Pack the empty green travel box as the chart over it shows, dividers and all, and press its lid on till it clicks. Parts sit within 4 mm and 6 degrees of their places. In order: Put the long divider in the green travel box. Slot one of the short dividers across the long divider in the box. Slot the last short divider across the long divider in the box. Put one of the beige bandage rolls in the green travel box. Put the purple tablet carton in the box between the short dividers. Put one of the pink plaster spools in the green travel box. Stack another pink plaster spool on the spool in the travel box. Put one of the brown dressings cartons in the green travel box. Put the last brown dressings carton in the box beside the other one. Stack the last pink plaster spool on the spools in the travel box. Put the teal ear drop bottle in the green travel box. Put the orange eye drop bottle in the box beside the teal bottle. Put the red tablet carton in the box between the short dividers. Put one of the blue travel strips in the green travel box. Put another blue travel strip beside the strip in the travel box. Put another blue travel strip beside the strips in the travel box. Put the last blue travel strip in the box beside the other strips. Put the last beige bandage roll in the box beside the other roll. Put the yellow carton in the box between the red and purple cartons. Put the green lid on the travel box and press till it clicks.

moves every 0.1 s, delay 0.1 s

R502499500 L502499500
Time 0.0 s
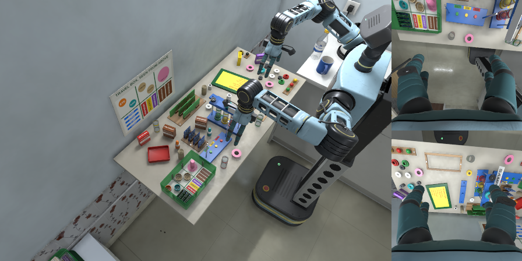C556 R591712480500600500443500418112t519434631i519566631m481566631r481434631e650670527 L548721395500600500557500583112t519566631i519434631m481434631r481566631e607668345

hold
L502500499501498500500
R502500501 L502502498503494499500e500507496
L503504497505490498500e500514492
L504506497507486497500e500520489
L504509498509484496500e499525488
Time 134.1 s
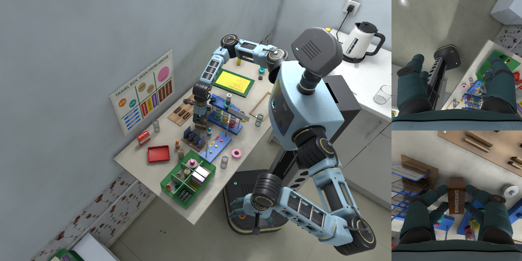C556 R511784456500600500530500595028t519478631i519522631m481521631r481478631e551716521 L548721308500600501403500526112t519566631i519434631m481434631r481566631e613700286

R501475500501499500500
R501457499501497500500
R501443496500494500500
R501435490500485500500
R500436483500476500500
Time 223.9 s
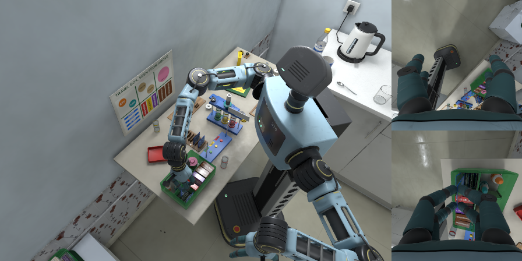C556 R491763352515597479424525560000t519493630i519509631m481508630r481493631e506693435 L546721280500600501401500513112t519566631i519434631m481434631r481566631e613700267

R499529500501500498500
R498532497504499496500
R499527498
R500517500
R501510502
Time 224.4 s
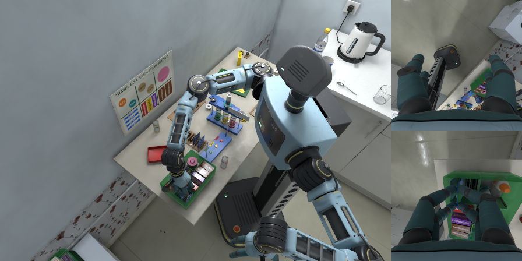C556 R491775351518596481425526560000t519493631i519508631m481508630r481493631e506700432 L546721280500600501401500513112t519566631i519434631m481434631r481566631e613700267

R501508503
R501509502
R501511501
R500511500
R499510500t500506498i500494497
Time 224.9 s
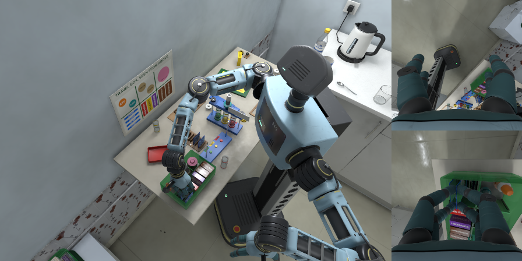C556 R491777351518596480425526560000t519492631i519507630m481507629r481492630e506702431 L546721281500600501401500513112t519566631i519434631m481434631r481566631e613700267

R500510502497501503500
R503510505494501506500
R505511504496501508500
R506511502500500507500
R505509502503500505500
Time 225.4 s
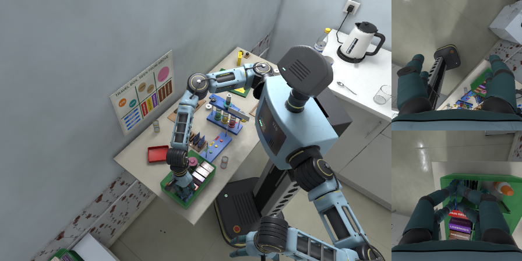C556 R491778351511596476423524560000t519492631i519507630m481507629r481490631e505701435 L546721281500600501401500513112t519566631i519434631m481434631r481566631e613700267

R504509502
hold
hold
hold
R501498504
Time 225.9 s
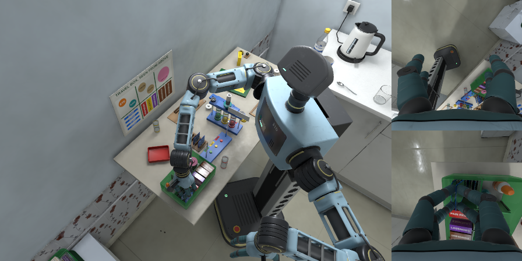C556 R492778351507597477423520560000t519492631i519507630m481507629r481490631e506699434 L546721280500600501401500513112t519566631i519434631m481434631r481566631e613700267

R502486504
R502473503e500483502
R502462502e501477504
R502461501
R502467501
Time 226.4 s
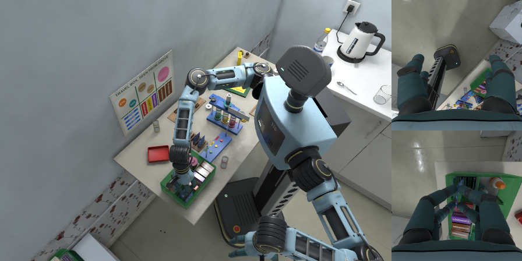C556 R492769352508597478423520560000t519493631i519509630m481508630r481490631e506694435 L546721281500600501401500513112t519566631i519434631m481434631r481566631e613700267

R501479501
hold
Rt500504498i500492496
hold
hold
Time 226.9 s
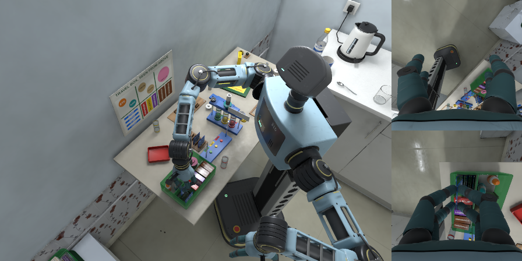C556 R492762352508597478423520560000t519493631i519509630m481508630r481490631e506690436 L546721280500600501401500513112t519566631i519434631m481434631r481566631e613700267

hold
R500501503497499496500
R499504503495497493500
R497515502496497492500
R497526501500498493500
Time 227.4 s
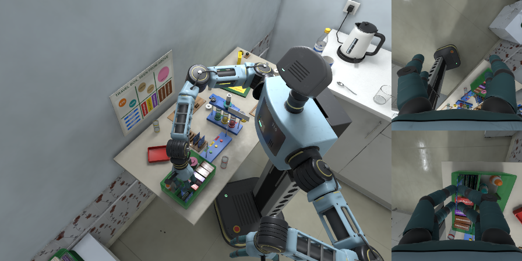C556 R492763352513596475423526558000t519493631i519509630m481508630r481490631e505692437 L546721280500600501401500513112t519566631i519434631m481434631r481566631e613700267

R498534499503499494500
R499534498505499496500
R500526499
R501517500502500499500
R501510502
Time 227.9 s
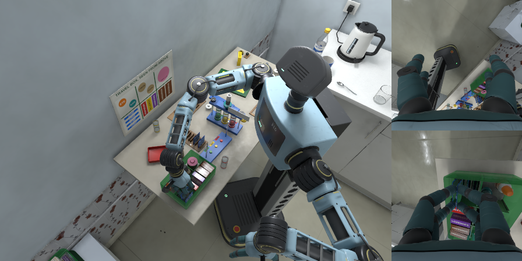C556 R491776351521596480424529558000t519493631i519509630m481508630r481490631e506702432 L546721280500600501401500513112t519566631i519434631m481434631r481566631e613700267

R501509502
R501509502t500504499i500492497m500493497
R501510501
R500507500
R500503499499500501500
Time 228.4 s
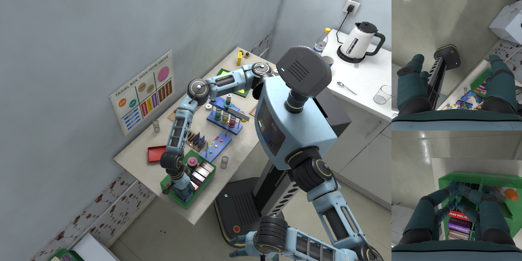C556 R491780351521596480424529558000t519493631i519509630m481508630r481490631e507704431 L546721280500600501401500513112t519566631i519434631m481434631r481566631e613700267

R501500502496501504500
R504499505493501506500
R506499505495501508500
R507499503500500507500
hold
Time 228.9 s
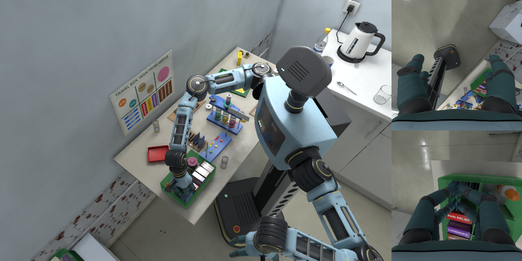C556 R492781352514596475423527557000t519493631i519509630m481508630r481490631e505703435 L546721281500600501401500513112t519566631i519434631m481434631r481566631e613700267

R503500500502500502500
hold
hold
hold
hold
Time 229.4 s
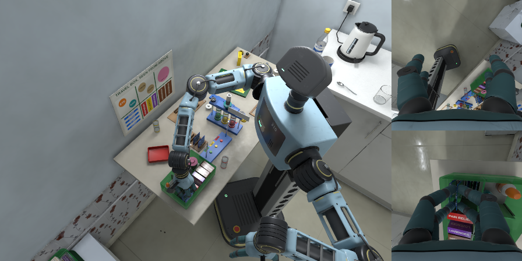C556 R492781351511597477422523558000t519493631i519509630m481508630r481490631e506702434 L546721280500600501401500513112t519566631i519434631m481434631r481566631e613700267

hold
Rt500503499i500493497m500494498r500507498
Rt500501499i500498499m500498499r500502499
Rt500499500i500501500m500501500r500499500
Rt500497500i500503500m500503500r500497500 L501499502
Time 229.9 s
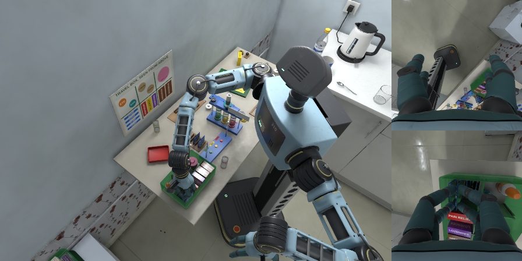C556 R492781351511597477422523558001t519492631i519509630m481508630r481489632e506702434 L546721280500600501401500513112t519566631i519434631m481434631r481566631e613700267

hold
hold
R501498501t500498500i500500501m500500501r500500499
R501492501
R501485501m500500501
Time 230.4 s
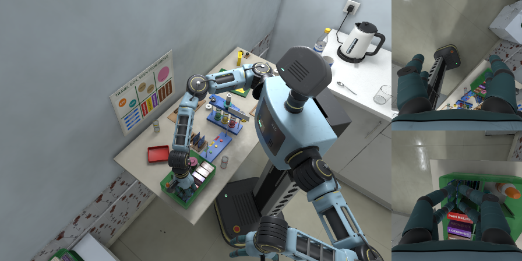C556 R492781351511597477422523558006t519489631i519511631m481510630r481487631e506702434 L546721280500600501401500513112t519566631i519434631m481434631r481566631e613700267

R501481501m500501501
R501482501i500501500
R501487501m500501500
hold
hold
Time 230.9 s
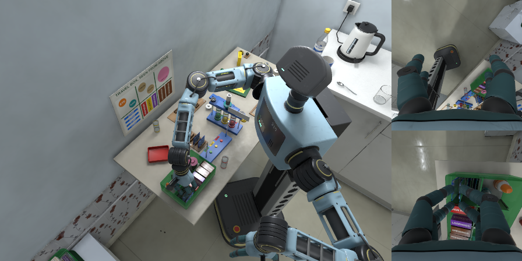C556 R492774351511597477422523558007t519488631i519512631m481511631r481488631e505698435 L546721280500600501401500513112t519566631i519434631m481434631r481566631e613700267

hold
R501500502
hold
R501497504t500492500i500508500m500508500r500492500
R502490511
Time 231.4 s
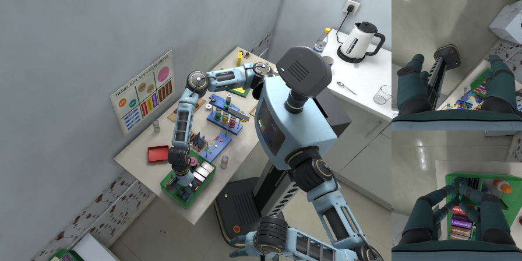C556 R492774351511597477422523558008t519488631i519512631m481512631r481487631e505698435 L546721280500600501401500513112t519566631i519434631m481434631r481566631e613700267

R503484524501500500500m500507500r500494500e497484521
R506484545502500499500
R508489564502501498500
R510493576502501497500
R511495581503501497500
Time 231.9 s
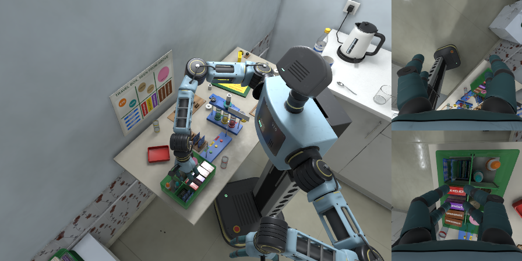C556 R495769367512597478422523559023t519480631i519520631m481520631r481480631e504692448 L546721280500600501401500513112t519566631i519434631m481434631r481566631e613700267

R512496581503500497500e513492568
R513497581503500497500e520494568
R514497580503500497500e527496568
R514498581503500497500
R514501580504500497500
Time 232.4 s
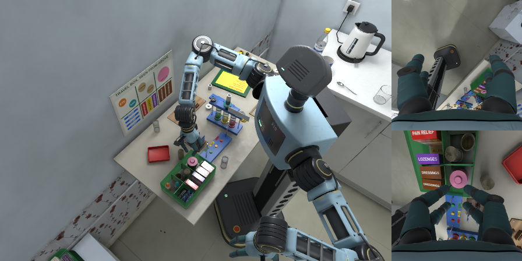C556 R500767402515597481424524560024t519480631i519520631m481520631r481480631e512689480 L546721280500600501401500513112t519566631i519434631m481434631r481566631e614700267

R513505575504501496500
R511512560
R508516541
R504515522
R502511509e503508503
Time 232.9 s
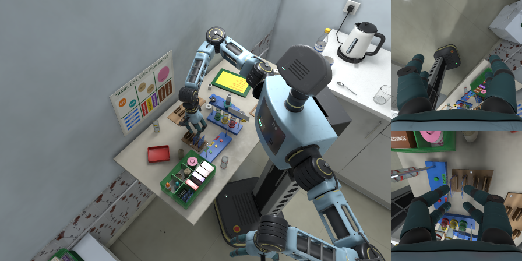C556 R506771429518597483425525562024t519480631i519520631m481520631r481480631e529694502 L546721281500600501401500513112t519566631i519434631m481434631r481566631e613700267

R501507503e499506499
R501504501
hold
hold
hold
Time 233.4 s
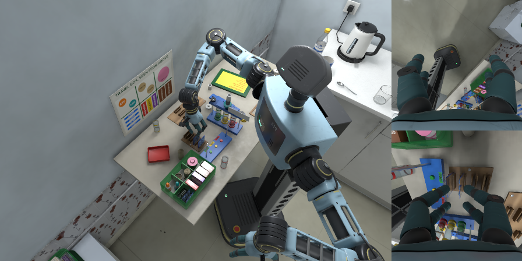C556 R506774430518597484425524562024t519480631i519520631m481520631r481480631e530696503 L546721281500600501401500513112t519566631i519434631m481434631r481566631e613700267

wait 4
R501500500
hold
hold
R501510499500499500500t500503500i500497500m500498500r500502500
R500519498t500505500i500494500m500495500r500505500
R500524498t500505500
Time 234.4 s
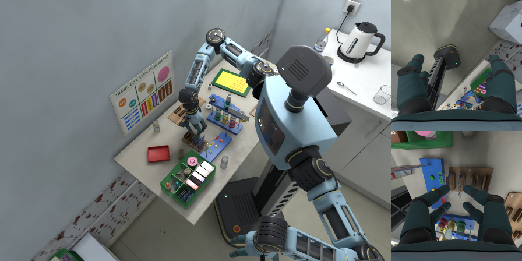C556 R506774430518597484425524562022t519481631i519519631m481520631r481481631e529696503 L546721281500600501401500513112t519566631i519434631m481434631r481566631e613700267

R500520499t500503499i500495498m500496499r500504499
R501513500500500500500t500509496i500486494m500487495r500513495
Rt500501500i500499500m500499500r500501500
Rt500498501i500503501
hold
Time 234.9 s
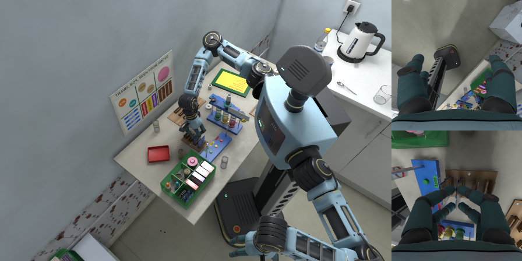C556 R505782429519597485425524561002t519490629i519508628m481510629r481491629e526698500 L546721281500600501401500513112t519566631i519434631m481434631r481566631e613700267

Ri500504501
Ri500502501
hold
hold
hold
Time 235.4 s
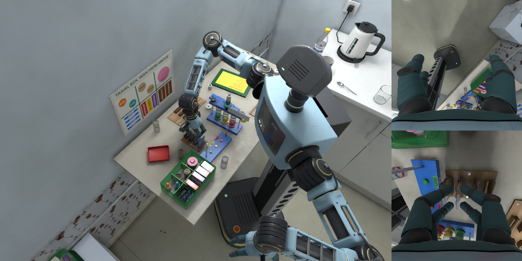C556 R505782429519597485425524561012t519486631i519514631m481514631r481486631e526698500 L546721281500600501401500513112t519566631i519434631m481434631r481566631e613700267

hold
hold
hold
hold
hold
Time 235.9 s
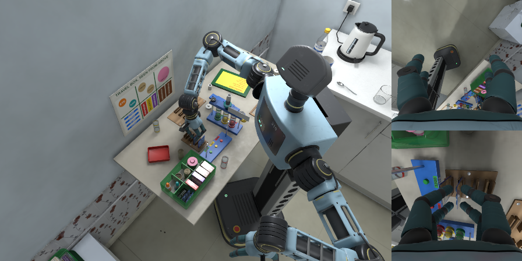C556 R505782429519597485425524561013t519486631i519515631m481514631r481486631e526698500 L546721281500600501401500513112t519566631i519434631m481434631r481566631e613700267

Rt500504500i500495500m500496500r500504500
hold
Rt500504500i500495500m500496500r500504500
Rt500504500i500495500m500496500r500504500
Rt500504500i500495500m500496500r500504500
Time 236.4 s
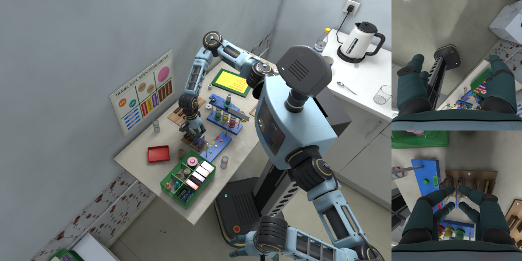C556 R505782429519597485425524561005t519490631i519510631m481511631r481489631e526698500 L546721281500600501401500513112t519566631i519434631m481434631r481566631e613700267

Rt500502500i500495500m500496500r500504500
Ri500497498m500498499r500502499
Rt500504498i500492496m500494497r500507497
Rt500505497i500491495m500493496r500508496
Rm500493497
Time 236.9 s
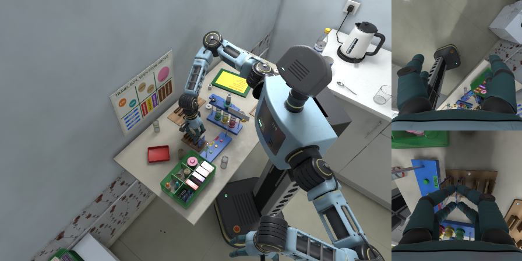C556 R505782429519597485425524561000t519491631i519508631m481508631r481492631e526698500 L546721281500600501401500513112t519566631i519434631m481434631r481566631e613700267

R501498501i500492497r500507497
R501488501i500493497
R500476500
R497461492
R493451481
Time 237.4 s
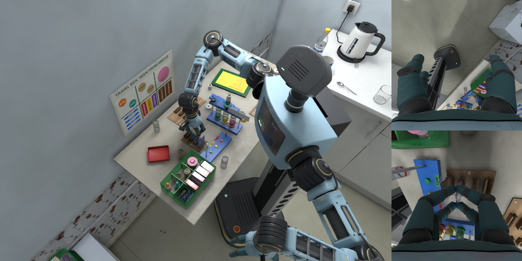C556 R505779429519597485425524561000t519492630i519507631m481508631r481492631e527697501 L546721281500600501401500513112t519566631i519434631m481434631r481566631e613700267

R486450464e478478474
R481457448500499499500e467476458
R481469435
R484480428
R489489424
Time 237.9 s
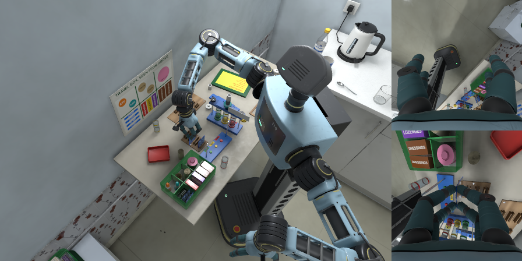C556 R499760413520597485424525561000t519492630i519507631m481508631r481492631e518689489 L546721281500600500401500513112t519566631i519434631m481434631r481566631e613700267

R492495423
R494498422e480500427
R493499422e487503425
R491499423498500500500e494507424
R490500427
